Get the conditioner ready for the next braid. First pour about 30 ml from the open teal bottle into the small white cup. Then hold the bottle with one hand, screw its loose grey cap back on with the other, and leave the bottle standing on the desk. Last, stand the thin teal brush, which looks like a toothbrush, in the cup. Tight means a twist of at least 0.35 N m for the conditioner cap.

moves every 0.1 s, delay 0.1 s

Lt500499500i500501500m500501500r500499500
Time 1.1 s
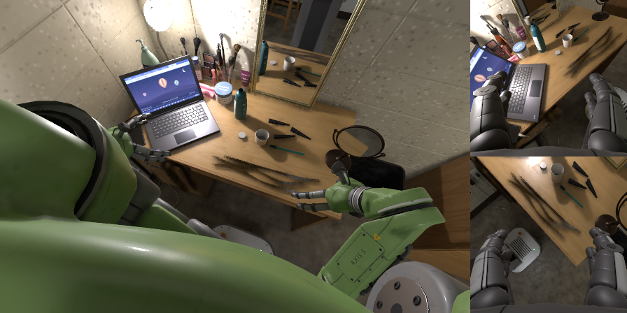C565 R562645292479588542588498548126t518426647i518574647m482574647r482426647e541635214 L434644336560561552549523416126t518574647i518426647m482426647r482574647e461615262

R497500506499498499500t500506500i500494500m500494500r500506500 L497498505500500499500t500494500i500506500m500506500r500494500
R491500516499494498500t500512500i500489500m500489500r500511500 L491495513500500498500t500488500i500512500m500512500r500488500e485504510
R483499529498490496500t500511500i500489500m500489500r500511500 L484491523500501497500t500488500i500512500m500512500r500488500e474505518
R477500539497487495500t500509499i500489499m500489499r500511499 L479489531500501496500t500491500i500511500m500511500r500489500
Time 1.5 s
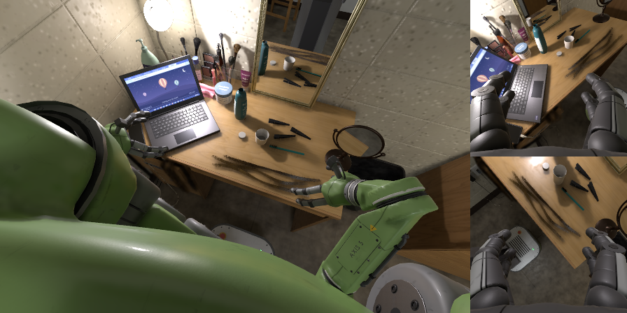C565 R559645297479589540585496553115t518435647i518565647m482565647r482435647e544635217 L432643340561560551549522416115t518565647i518435647m482435647r482565647e457615265

R474499545496485494500t500506500i500489500m500489500r500511500 L480487538500501495500t500494500i500504500m500504500r500496500
R472499547496484494500t500505500i500489500m500489500r500511500 L485485543501501494500t500495500i500504500m500504500r500496500
R472498548496484493500t500505500i500488500m500488500r500512500 L497482544501502493500t500502501i500507501m500507501r500493501
R472499548497483493500t500507500i500489500m500489500r500511500 L510480542501502491500t500490502i500527500m500527500r500473500
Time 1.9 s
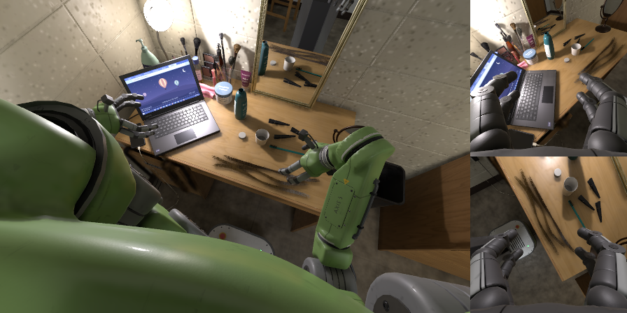C565 R548646316480594529571494571094t518443647i518553647m482553647r482447647e552633233 L425637356568554550548518414099t518557647i518442647m482442647r482558647e443614275

R472498547497483494500t500508500i500489500m500489500r500511500 L522480539501502490500t500500499i500501500m500501500r500499500
R473498547497483494500t500508500i500488500m500488500r500512500 L529481535501502490500t500493500i500507500m500507500r500493500
R473498547497484494500t500509500i500488500m500488500r500512500 L534482532501502491500t500503498i500487499m500487499r500513499
R472499547497484494500t500509500i500488500m500488500r500512500 L536483530501502491500
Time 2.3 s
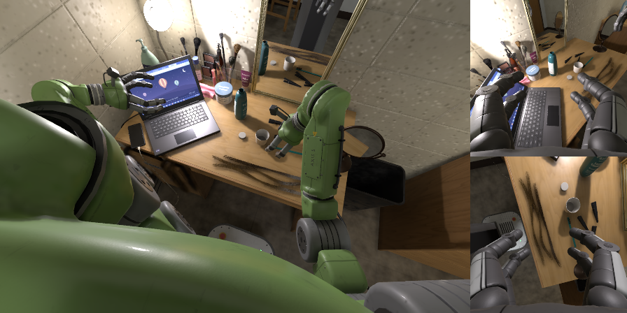C565 R536645336484597518550492586071t518452647i518539647m482539647r482461647e551626256 L434629373577544547547512412085t518553647i518453648m482453648r482547648e438611285

R472499547497483494500t500509500i500488500m500488500r500512500 L538484529501502490500
R472498547497483494500t500510500i500495500m500495500r500505500 L538484528501502490500
R473498548497483494500t500512500i500494500m500494500r500506500 L539484528502502490500
R473499548497483494500t500512500i500497500m500497500r500503500 L539484528502502490500
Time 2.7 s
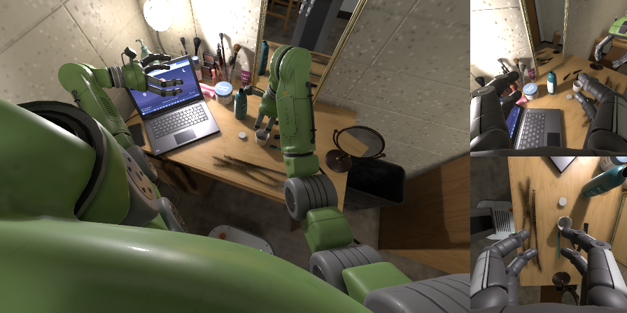C565 R524645356490599508527495596048t518464647i518528647m482528647r482472647e543616278 L450622385584533544545506411095t518555646i518445647m482445647r482555647e439611292

R474499545498484494500t500504499i500491498m500491498r500509498 L537485526501502491500
R476498541498486495500t500513496i500478493m500478493r500522493 L533486523501502492500
R480498534498488496500t500502499i500498499m500498499r500502499 L527488518501501493500
R485498526499490497500t500510498i500491497m500491497r500509497 L522491513501501495500
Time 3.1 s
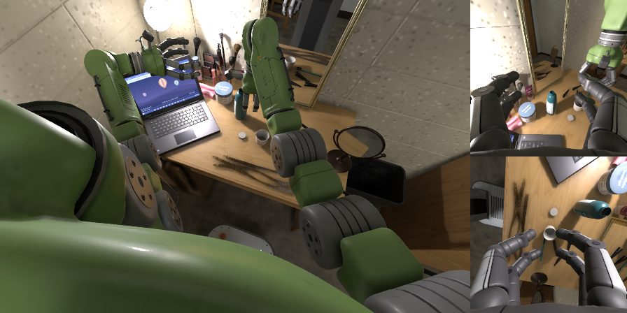C565 R513646374498600500505500600022t518477645i518514644m482514644r482486644e534599297 L465616396589521541542501409095t518555646i518445647m482445647r482555647e441610299

R491499516501494498500t500497502i500512503m500512503r500488503 L514493507501500497500
L507496502500500498500
Ri500510503m500510503r500490503
hold
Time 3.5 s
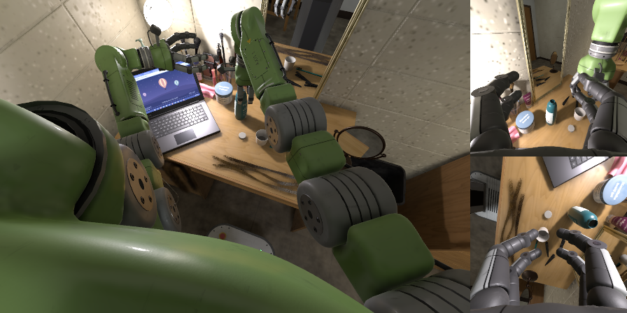C565 R511651379500600499498501600030t518476646i518522646m482522646r482478646e531589304 L471619399590517540541499409095t518555646i518445647m482445647r482555647e444615301

hold
hold
R501499498
R502498496 L500499497
hold
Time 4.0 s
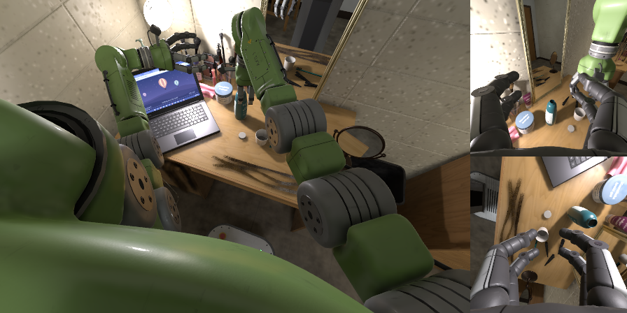C565 R510646381500600500498500600034t518475646i518525647m482525647r482475647e530585306 L470614400590517541541500409095t518555646i518445647m482445647r482555647e442609303

hold
hold
hold
hold
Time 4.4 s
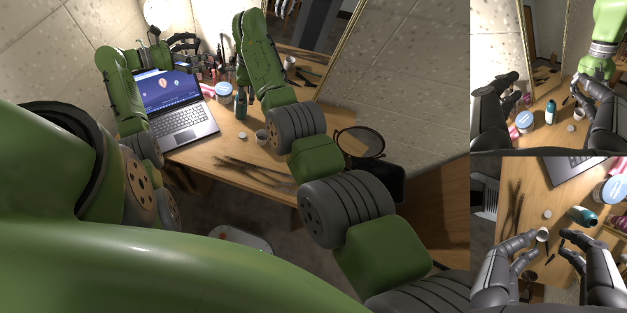C565 R510645380500600500498500600034t518475646i518525647m482525647r482475647e530586305 L470614400590517541541500409095t518555646i518445647m482445647r482555647e443609302

R501501497 L501501499
R501505497e500500502 L501505498e499509502
R501510497e499506502 L501510498e499515502
R501515497e500512502 L501515498e500516502
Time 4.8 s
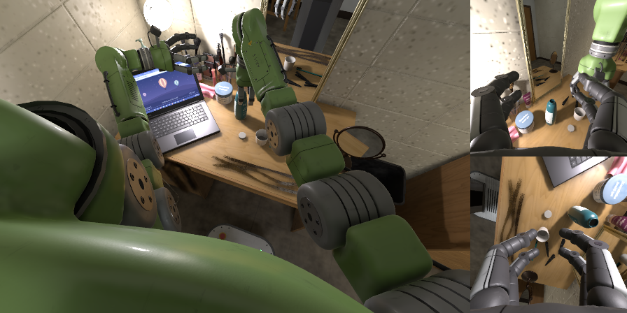C565 R510646380500600500498500600034t518475646i518525647m482525647r482475647e530586305 L470615400590517541541500409095t518555646i518445647m482445647r482555647e443611302

R501520498e500515502 L501519499e500516501
R501521498e500515502 L501521499e500517501
R501517498e500515502 L501518498e500517501
R501515497e500515502 L500516498e499517501
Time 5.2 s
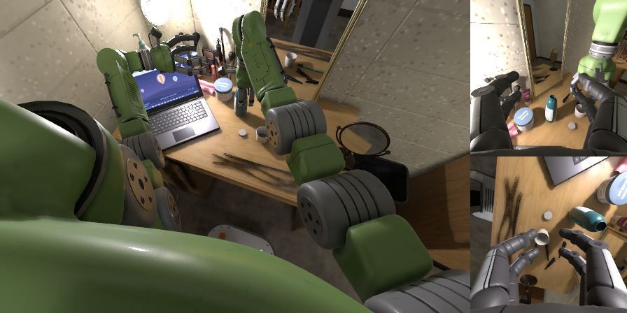C564 R508648381500600500497500600034t518475646i518525647m482525647r482475647e529586306 L468616400590517541542500409095t518555646i518445647m482445647r482555647e441611303

R501515497e500515502 L500515498e499517502
R501516497e500515502 L501515498e499517502
R501516498e500515502 L501516498e500516502
R501516498e500515502 L501517499e500517502
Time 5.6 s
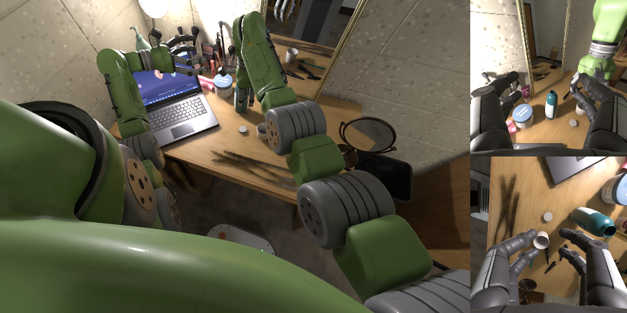C564 R508648383500600500496500600034t518475646i518525647m482525647r482475647e529586309 L467616402589517542543500410095t518555646i518445647m482445647r482555647e442612304

R501517498e500516502 L500517499e499518502
R501517497e500516501 L501517499e499519502
R501516497e500515501 L501515498e500517501
R500514497e500514502 L501514498e500515501
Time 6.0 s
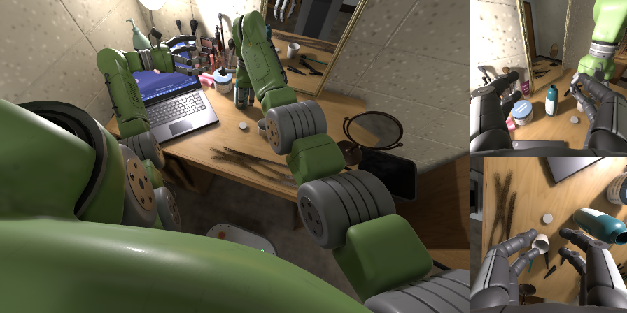C565 R509646375500600500497500600034t518475646i518525647m482525647r482475647e530584300 L468614394589517542542500409095t518555646i518445647m482445647r482555647e442609296

R500514497e500514502 L500514498e499515501
R501515498e500514502 L500516498e499516502
R501516498e500514502 L501515499e500516502
R501516498e500515502 L501516499e500517502
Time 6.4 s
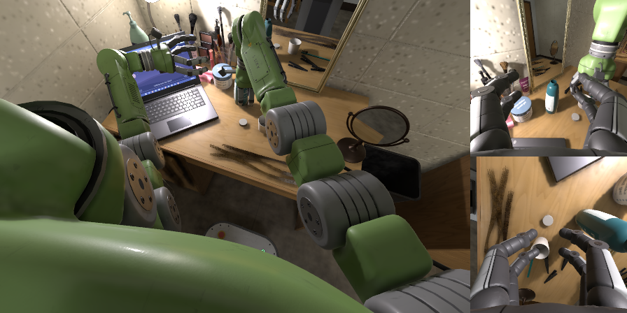C565 R509649379500600500498500600034t518475646i518525647m482525647r482475647e529587304 L469617398590517540541500409095t518555646i518445647m482445647r482555647e441612301

R501517497e500516501 L501517499e499518502
R501515497e500515501 L500516498e500516501
R501513498e500513502 L501513498e500514501
R501514498e500514502 L501514498e500515501
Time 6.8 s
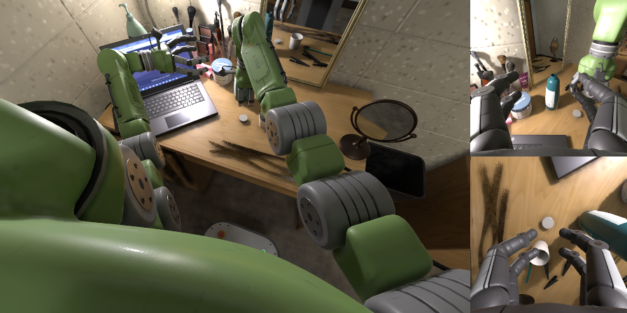C565 R512647381500600500497500600034t518475646i518525647m482525647r482475647e533585306 L472615401590517541542500409095t518555646i518445647m482445647r482555647e445610303

R501516497e500515502 L501516499e500517502
R501516498e500514501 L500515499e499516502
R501515498e500514502 L500514499e500516501
R501515498e500514502 L500515498e500516501
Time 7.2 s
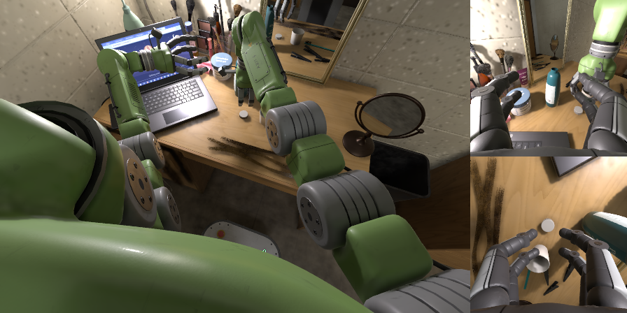C565 R508649380500600500498500600034t518475646i518525647m482525647r482475647e528587304 L468617399590517540541500409095t518555646i518445647m482445647r482555647e440612302

R501514497e499515502 L501515498e499517502
R501515497e500515501 L501515498e499517502
R500515498e500514502 L501515499e500515501
R500515498e500514502 L501515499e500515501
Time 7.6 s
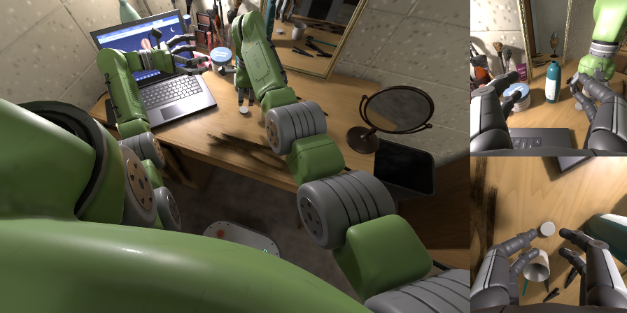C565 R504650381500600500498500600034t518475646i518525647m482525647r482475647e524588306 L464618401590517541541499409095t518555646i518445647m482445647r482555647e436613303

R501513498e500513502 L501513499e499516502
R501509498e500512501 L500509498e499514502
Re500506502 L500503498e499507501
hold
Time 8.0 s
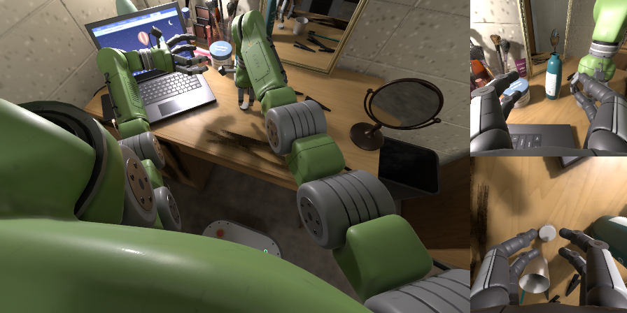C565 R513646379500600500497500600034t518475646i518525647m482525647r482475647e533585304 L472614398589517541542500409095t518555646i518445647m482445647r482555647e446610301

hold
hold
hold
R501509497t500502500i500498500m500498500r500502500
